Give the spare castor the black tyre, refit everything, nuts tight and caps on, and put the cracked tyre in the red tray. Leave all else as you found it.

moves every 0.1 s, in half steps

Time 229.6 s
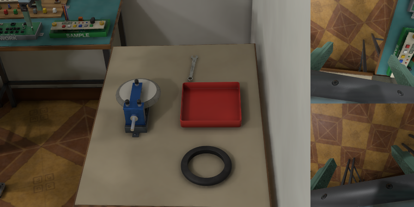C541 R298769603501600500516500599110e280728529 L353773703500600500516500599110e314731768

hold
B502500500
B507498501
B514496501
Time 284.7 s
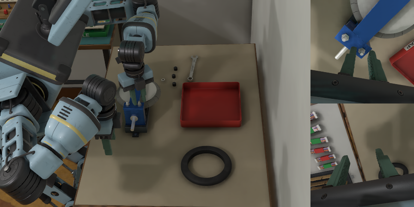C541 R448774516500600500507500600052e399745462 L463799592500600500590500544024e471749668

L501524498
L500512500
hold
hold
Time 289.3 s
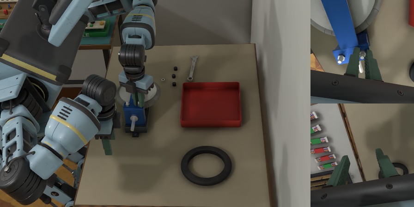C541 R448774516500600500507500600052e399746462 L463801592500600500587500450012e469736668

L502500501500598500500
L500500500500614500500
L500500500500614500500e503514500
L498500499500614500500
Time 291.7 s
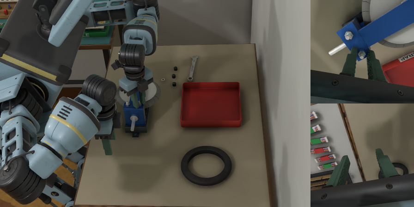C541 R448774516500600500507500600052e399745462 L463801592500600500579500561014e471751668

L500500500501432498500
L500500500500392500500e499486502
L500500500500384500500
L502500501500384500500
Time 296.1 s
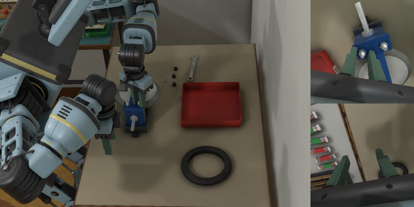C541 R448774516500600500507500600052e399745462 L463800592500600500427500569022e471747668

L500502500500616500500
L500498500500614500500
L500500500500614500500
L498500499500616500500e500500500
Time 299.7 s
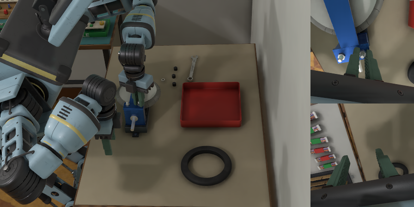C541 R448774516500600500507500600052e399745462 L463800592500600500588500453012e469736668

L502500501501596498500
L500500500500616500500
L500500500500616500500e503514503
L500500500500616500500
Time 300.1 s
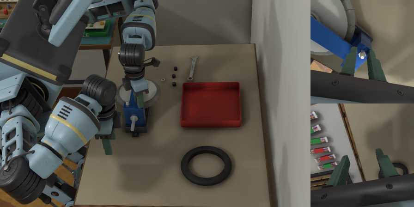C541 R448774516500600500507500600052e399745462 L463800592500600500528500404022e469739668

L498500499500614500500
L500500500500614500500
L500500500500614500500e502508501
L500500500500614500500
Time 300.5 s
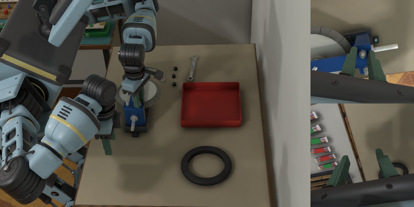C541 R448774516500600500507500600052e399745462 L463800592500600500445500417022e470742668

L498500499500614500500
L500500500500614500500
L500500500500614500500
L500500500500616500500
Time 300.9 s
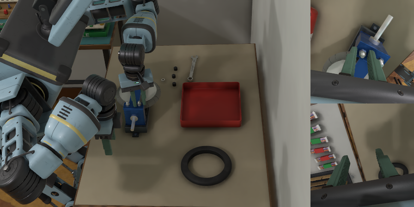C541 R448774516500600500507500600052e399745462 L463800592500600500401500489022e470745668

L500500500500614500500e501508498
L500500500500614500500
L500500500500616500500
L500500500500614500500e500504497
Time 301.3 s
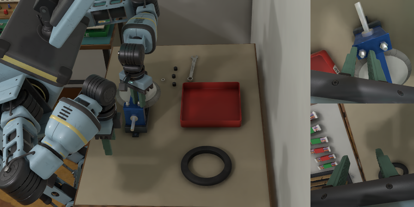C541 R448774516500600500507500600052e399746462 L463800592500600500428500569022e471748668

L500502500500614500500
L500500500500614500500
L500502500500614500500
L500500500500616500500
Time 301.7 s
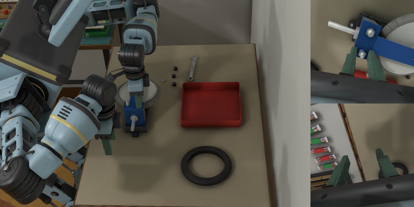C541 R448774516500600500507500600052e399745462 L463800592500600500506500600022e471750668

L500500500500616500500
L500500500500616500500e500502497
L500500500500600500478
L500500500500518500500
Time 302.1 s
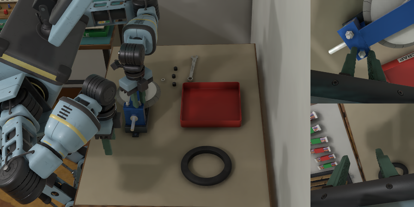C541 R448774516500600500507500600052e399745462 L463800592500600500578500563016e471751668

L500500500500432500500
L500500500500392500500
L500500500500384500500
L500500500500384500500e499484502
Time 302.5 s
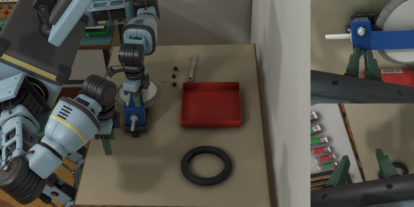C541 R448774516500600500507500600052e399745462 L463800592500600500521500598012e471750668

L500500500500386500500
L500500500500384500500
L500500500500384500500
L500500500500386500500
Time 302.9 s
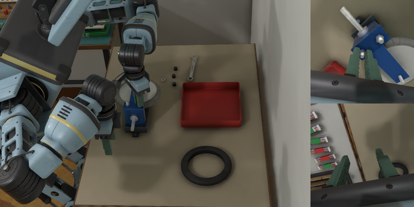C541 R448774516500600500507500600052e399745462 L463800592500600501439500579012e471748668

L500500500500384500500
L500500500500384500500e499484502
L500500500500384500500
L500500500500386500500
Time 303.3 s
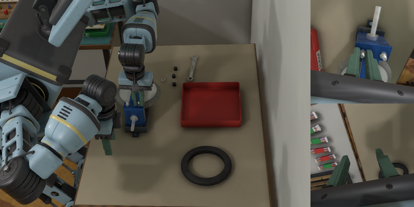C541 R448774516500600500507500600052e399745462 L463800592500600500400500504012e470745668

L500500500500386500500
L500500500500384500500
L500500500501386498500
L500500500501384498500e497482500
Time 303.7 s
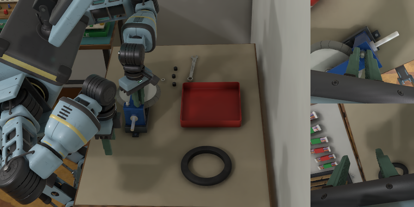C541 R448774516500600500507500600052e399745462 L463800592500600500432500426012e470743668

L500500500500386500500
L502500501500386500500
L502500501500386500500
L502500501500386500500e496478499
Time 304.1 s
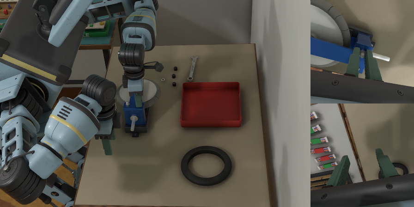C541 R448774516500600500507500600052e399745462 L463800592500600500513500401012e470740668

L502500501500386500500
L502500501500384500500
L502500501500392500500
L502500501500434500500
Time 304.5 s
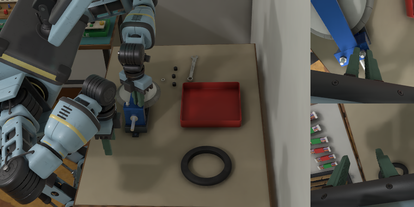C541 R448774516500600500507500600052e399745462 L463800592500600500583500444012e469736668

L502500501500476500500
hold
hold
L502500501500550500510
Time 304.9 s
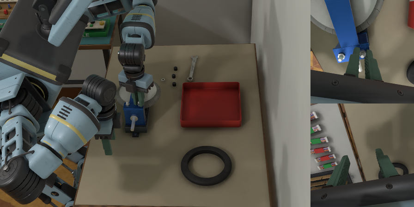C541 R448774516500600500507500600052e399745462 L463800592500600500589500454012e469736668

L502500501500598500500
L500500500500614500500
L498500499501616498500e503512497
L498500499500614500500
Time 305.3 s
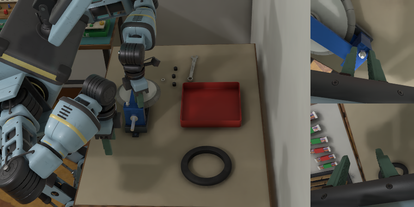C541 R448774516500600500507500600052e399745462 L463800592500600500529500404022e469739668

L500500500500616500500
L502500501500614500500
L500500500500614500500
L500500500500616500500e503508500
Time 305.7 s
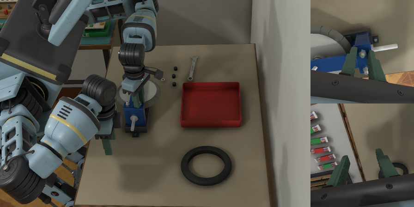C541 R448774516500600500507500600052e399745462 L463800592500600500445500417022e470743668

L498500499500614500500
L498500499500614500500
L500500500500616500500
L500500500500616500500
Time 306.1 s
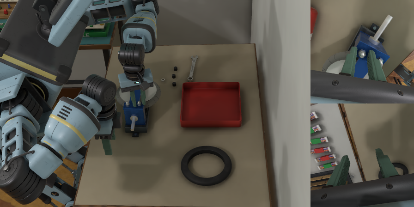C541 R448774516500600500507500600052e399745462 L463800592500600500401500489022e470746668

L500500500500614500500e501508498
L500500500500616500500
L500500500500614500500
L500500500500614500500e500506500
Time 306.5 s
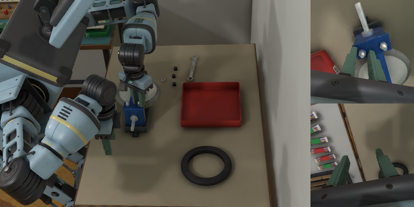C541 R448774516500600500507500600052e399746462 L463800592500600500427500569022e471748668

L500502500500614500500
L500500500500614500500
L500502500500616500500
L501498498500616500500
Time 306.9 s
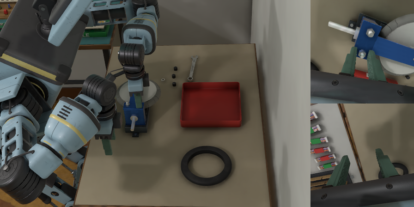C541 R448774516500600500507500600052e399745462 L463800592500600500506500600022e471750668

L500500500500614500500
L500500500500614500500e500500500
L500500500500600500478
L500500500500520500500
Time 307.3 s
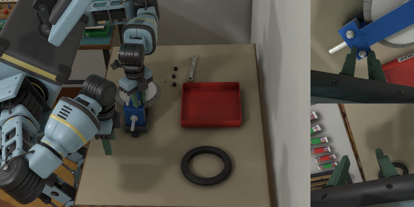C541 R448774516500600500507500600052e399745462 L463800592500600500578500563016e471751668

L500500500500432500500
L500500500500394500500
L500498500500386500500
L500498500500388500500
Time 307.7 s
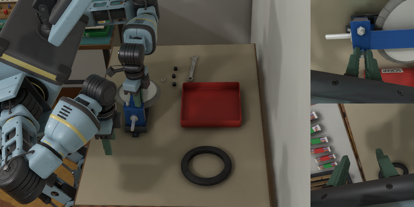C541 R448774516500600500507500600052e399745462 L463800592500600500523500597012e471750668

L500498500500386500500e499484502
L500498500500388500500
L500498500500388500500
L500498500500388500500
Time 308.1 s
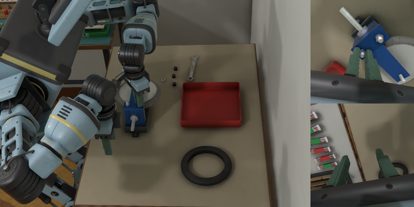C541 R448774516500600500507500600052e399745462 L463800592500600501441500581012e471748668

L500498500500386500500
L500498500500386500500e499484502
L500496500500388500500
L500496500500388500500
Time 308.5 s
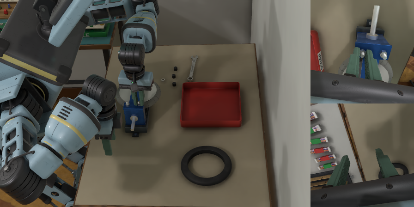C541 R448774516500600500507500600052e399745462 L463800592500600501400500508012e470745668

L500496500498386499500
L500496500500386500500
L501496498500386500500
L501496498501386498500e497480497
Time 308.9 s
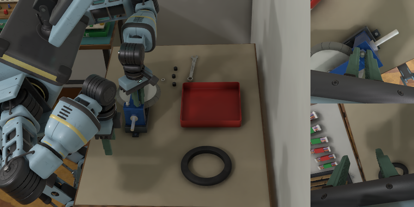C541 R448774516500600500507500600052e399745462 L463800592500600500429500429012e470743668

L500496500500388500500
L500494500500386500500
L500494500500394500500
L500494500500434500500e496480499
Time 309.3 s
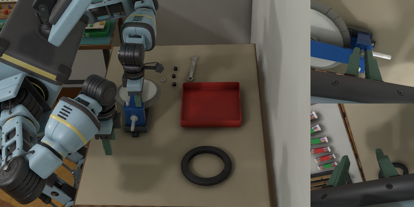C541 R448774516500600500507500600052e399745462 L463800592500600500505500400012e470740668

L502496501500478500500
hold
L500500500
L500498500500502500500
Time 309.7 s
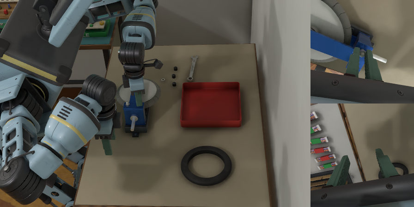C541 R448774516500600500507500600052e399745462 L463799592500600500515500401012e469738668

L500482500501512498500
L505466497501528498500
L524462487500556500500e502508488
L545466478500580500500
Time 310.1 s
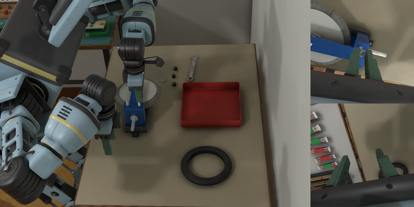C541 R448774516500600500507500600052e399745462 L465793590500600500491500400012e469738667

L560480473500588500500
L567494468500588500500
L567510468500588500500
L563530470498592499500
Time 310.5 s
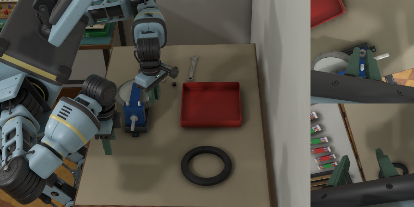C541 R448774516500600500507500600052e399745462 L479791584499600501431500427012e470742659

L556548474500592497500
L547568479500598497500
L531584485498602499500
L519594490500606500500
